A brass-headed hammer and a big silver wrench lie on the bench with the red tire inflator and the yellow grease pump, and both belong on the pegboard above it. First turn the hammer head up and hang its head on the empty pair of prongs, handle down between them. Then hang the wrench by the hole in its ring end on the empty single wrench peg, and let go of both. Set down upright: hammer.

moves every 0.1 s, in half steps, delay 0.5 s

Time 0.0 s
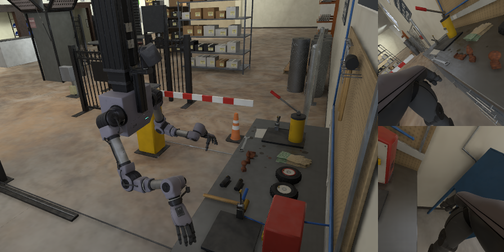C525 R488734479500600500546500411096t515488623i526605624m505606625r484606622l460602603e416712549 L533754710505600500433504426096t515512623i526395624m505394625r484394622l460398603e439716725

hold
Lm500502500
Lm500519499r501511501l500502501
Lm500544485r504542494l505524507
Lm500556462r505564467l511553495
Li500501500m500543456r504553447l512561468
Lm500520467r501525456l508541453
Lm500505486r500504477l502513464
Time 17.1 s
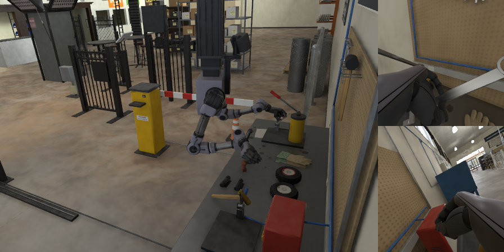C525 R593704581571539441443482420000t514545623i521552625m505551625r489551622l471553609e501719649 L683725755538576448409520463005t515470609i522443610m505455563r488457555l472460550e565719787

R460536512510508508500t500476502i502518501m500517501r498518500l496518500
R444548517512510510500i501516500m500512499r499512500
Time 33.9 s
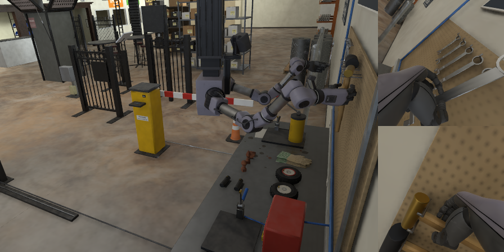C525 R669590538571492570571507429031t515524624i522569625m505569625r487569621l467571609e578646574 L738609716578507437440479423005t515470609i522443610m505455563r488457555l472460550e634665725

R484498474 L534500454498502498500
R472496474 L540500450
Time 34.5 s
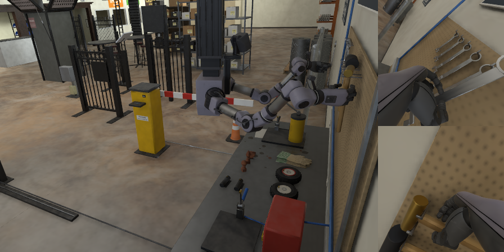C525 R668590536571492570571507429031t515524624i522569625m505569625r487569621l467571609e578645573 L741609711577507437439479424005t515470609i522443610m505455563r488457555l472460550e634662723

R428486527500488500500 L528500488
R426484529500486498500 L524504490
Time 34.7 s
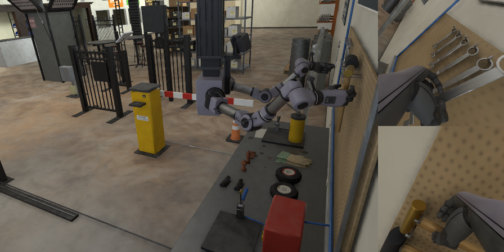C525 R665590533571492570571507430031t515524624i522569625m505569625r487569621l467571609e576643572 L746610706577506436438479424005t515470609i522443610m505455563r488457555l472460550e635659722

R432486529500486498500 L514512492
R446488523500488500500 L508516496
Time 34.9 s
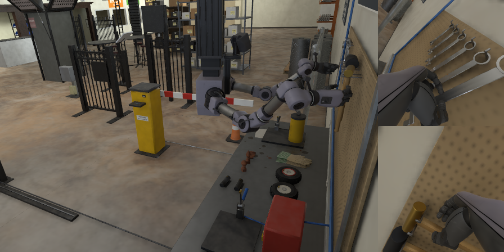C525 R659589533571492570571507430031t515524624i522569625m505569625r487569621l467571609e571645570 L749610702576506436438479425005t515470609i522443610m505455563r488457555l472460550e635655721

R466494514500492500500 L502520500
R484496506 L500516502
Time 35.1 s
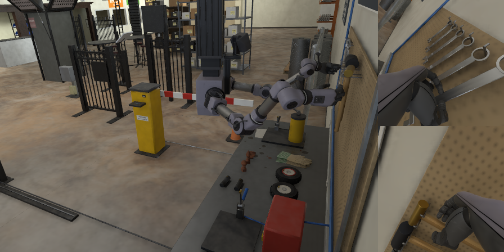C525 R652588534568492572573507432031t515524624i522569625m505569625r487569621l467571609e564647567 L753610700576506435438479425005t515470609i522443610m505455563r488457555l472460550e636651721

R494500502500498500500 L500510500
L502504500
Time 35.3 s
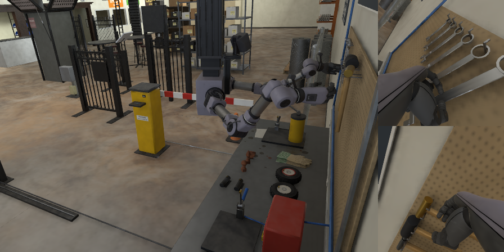C525 R644586538565492575576507435031t515524624i522569625m505569625r487569621l467571609e555648564 L756610698576506435438479425005t515470609i522443610m505455563r488457555l472460550e636648721

hold
hold
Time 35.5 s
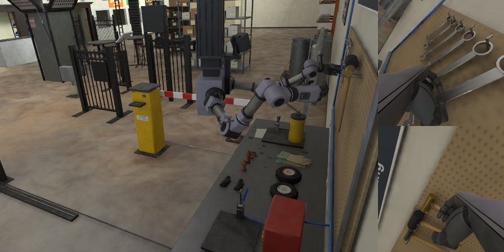C525 R637585540562492578579507438031t515524624i522569625m505569625r487569621l467571609e548647562 L756612698576506435438479425005t515470609i522443610m505455563r488457555l472460550e636648721

Lt502491495i500505498
Lt501497499i500502500
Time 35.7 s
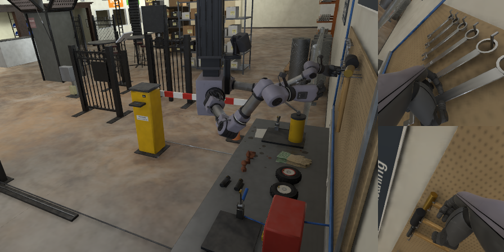C525 R635585541561491579579507440031t515524624i522569625m505569625r487569621l467571609e546646562 L756614698576506435438479425005t515470609i522443610m505455563r488457555l472460550e636650721

Lt500501500i500499500
hold
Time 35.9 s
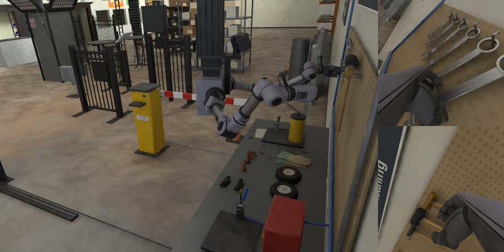C525 R635585541560491579580507440031t515524624i522569625m505569625r487569621l467571609e545646562 L757614698576505435438479425006t515470609i522443610m505455563r488457555l472460550e636650721

Lt500501500
Lt500501500i500499500
Lt500503500i500497500
Lt500506500i501492500m500501503r500501503l500501503
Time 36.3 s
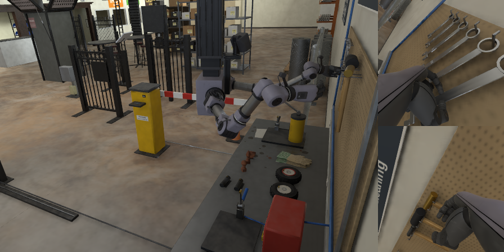C525 R635585541560491579580507440031t515524624i522569625m505569625r487569621l467571609e546646562 L757614698576506435438479425006t516470609i522442610m505455563r488457555l472460550e636650721

Lt500507500i501490500m500501507r500503506l501502505
Lt500504499m500501509r500503507l501502507
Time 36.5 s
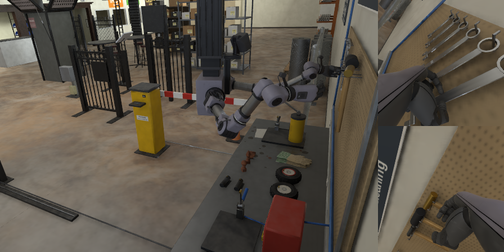C525 R635585541560491579580507440031t515524624i522569625m505569625r487569621l467571609e546646562 L757614698576506435438479425008t516471609i522441610m505455563r488457555l472460550e636650721

Lt500500499r500502506
Lm500500505r500500505l500500504
hold
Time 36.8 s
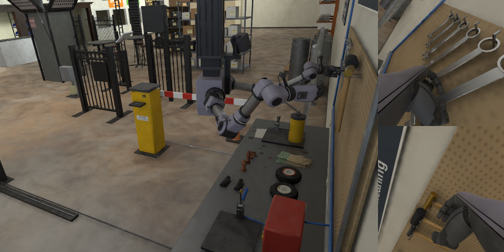C525 R635585541560491579580507440031t515524624i522569625m505569625r487569621l467571609e546646562 L757615698576506435438479425010t516473609i522440610m505455563r488457555l472460550e636650721

hold
Lr500500501
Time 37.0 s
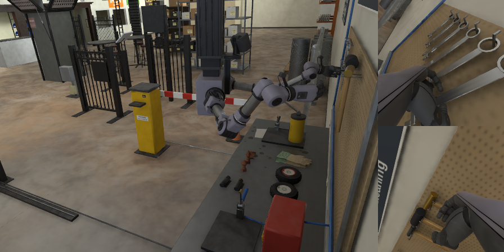C525 R635585541560491579580507440031t515524624i522569625m505569625r487569621l467571609e546646562 L757615698576506435438479425017t515477609i523433610m505457567r488459559l473462554e636650721

L498500498
hold
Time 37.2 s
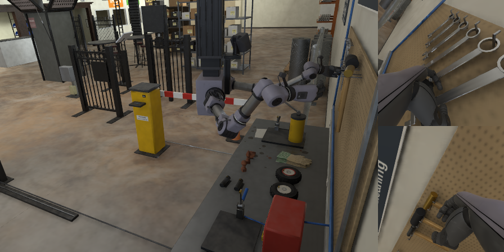C525 R635585541560491579580507440031t515524624i522569625m505569625r487569621l467571609e546646562 L757614698576506435438479425018t516477608i523431610m505457572r489460563l473462557e636650721

L498500496
L498500498
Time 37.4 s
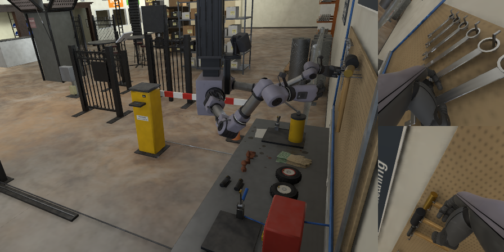C525 R635585541560491579580507440031t515524624i522569625m505569625r487569621l467571609e546646562 L757614698576506435438479425017t516476608i523431610m505457574r489460565l473462559e636650721

L492500502
L484502508
L470502514
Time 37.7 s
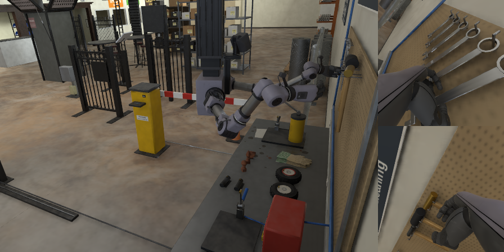C525 R635585541560491579580507440031t515524624i522569625m505569625r487569621l467571609e546646562 L756614698576506435438479425017t516476608i523431610m505457574r489460566l473462559e636650721

L456506522
L442514529
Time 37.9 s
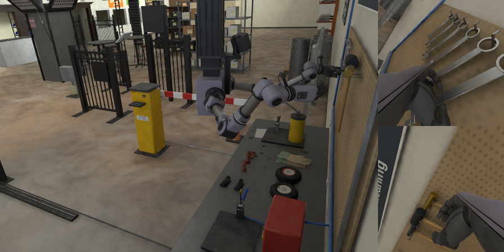C525 R635585541560491579580507440031t515524624i522569625m505569625r487569621l467571609e546646562 L756614698576506435438479425017t516476608i523431610m505457574r489460566l473462559e636650721

L432526533
L426538535
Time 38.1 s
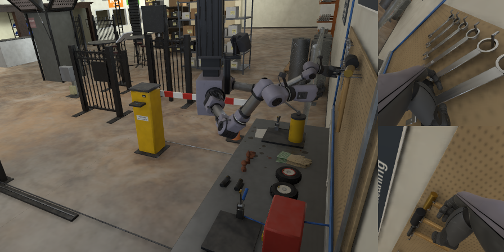C525 R635585541560491579580507440031t515524624i522569625m505569625r487569621l467571609e546646562 L755614698576506435438479425017t516476608i523431610m505457574r489460566l473462559e636651721

L422546537
L424546537
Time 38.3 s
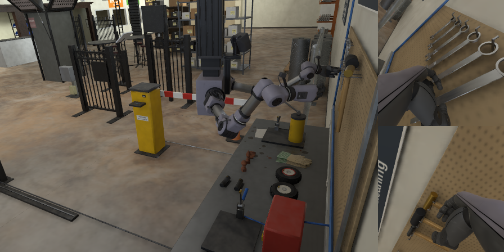C525 R635585541560491579580507440031t515524624i522569625m505569625r487569621l467571609e546646562 L751615700576506435438479425017t516476608i523431610m505457574r489460566l473462559e635655721

L432542533
L450532524
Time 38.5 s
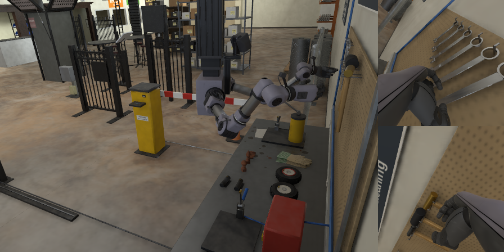C525 R635585541560492579580507440031t515524624i522569625m505569625r487569621l467571609e546646562 L745617703576506436438479425017t516476608i523431610m505457574r489460566l473462559e633662720

L468520516
L486508508
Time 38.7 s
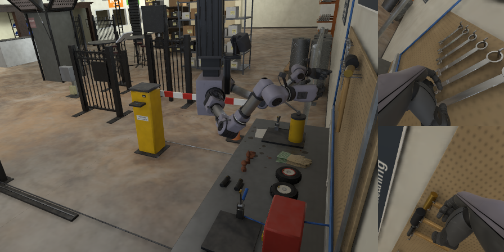C525 R635585541560492579580507440031t515524624i522569625m505569625r487569621l467571609e546646562 L736621707576506436438479425017t516476608i523431610m505457574r489460566l473462559e630671720

hold
hold
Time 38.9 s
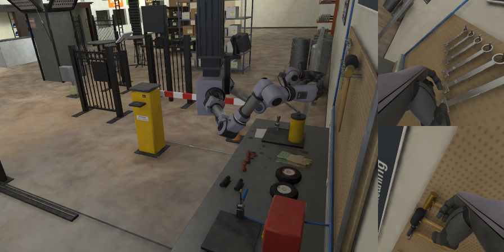C525 R635585541560492579580507440031t515524624i522569625m505569625r487569621l467571609e546646562 L729626711576505436438479425017t516476608i523431610m505457574r489460566l473462559e625680720

hold
hold
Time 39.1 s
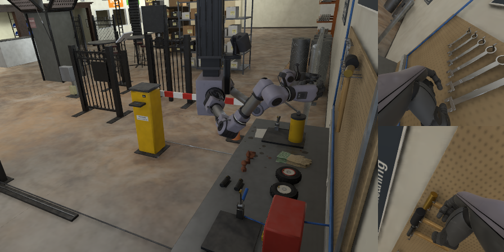C525 R635585541560492579580507440031t515524624i522569625m505569625r487569621l467571609e546646562 L724629713576506436438479425017t516476608i523431610m505457574r489460566l473462559e621685720

hold
hold
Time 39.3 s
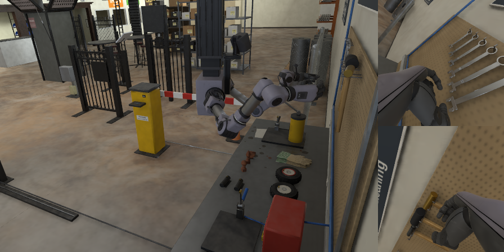C525 R635585541560491579580507440031t515524624i522569625m505569625r487569621l467571609e546646562 L723630714576505436438479425017t516476608i523431610m505457574r489460566l473462559e620687720

hold
hold
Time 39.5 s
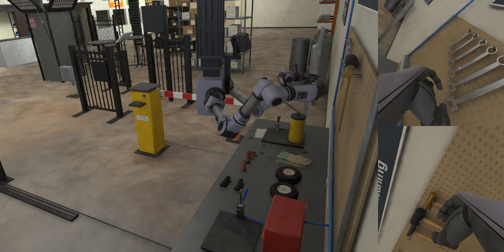C525 R635585541560491579580507440031t515524624i522569625m505569625r487569621l467571609e546646562 L723630714576506436438479425017t516476608i523431610m505457574r489460566l473462559e620687720

hold
hold
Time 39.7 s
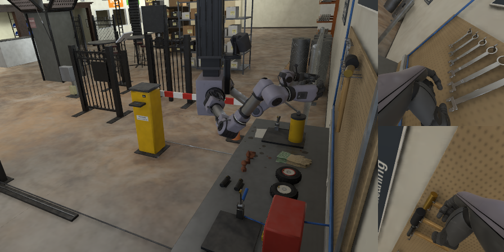C525 R635585541560491579580507440031t515524624i522569625m505569625r487569621l467571609e546646562 L723629714576506435438479425017t516476608i523431610m505457574r489460566l473462559e620687720

hold
hold
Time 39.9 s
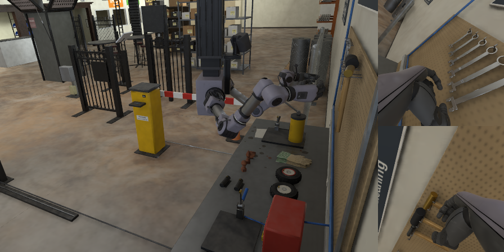C525 R635585541560491579580507440031t515524624i522569625m505569625r487569621l467571609e546646562 L723629714576506435438479425017t516476608i523431610m505457574r489460566l473462559e620687720

done
